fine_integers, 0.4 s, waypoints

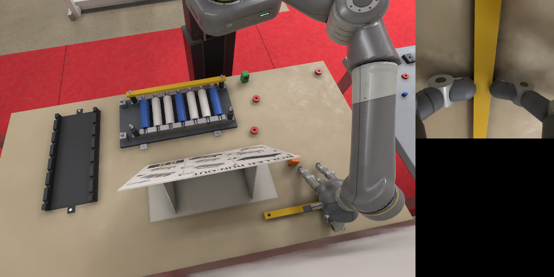R 746 44 854, -5 13 -99, -98 20 8, 14, tips 0 -22 156, 30 118 163, 0 15 159, -30 118 163. Base. Camera 730 -322 1594, -42 14 -90, 38 92 -3
74628,4400,85435,-19479,24082,2044,1359,0,-2175,15633,3034,11789,16291,0,1514,15864,-3034,11772,16292,0,0,0

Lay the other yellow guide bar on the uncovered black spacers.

73719,3358,92752,-19518,24073,2038,0,0,-797,15047,3034,10526,17166,0,-563,14674,-3034,10453,17175,-1,0,4
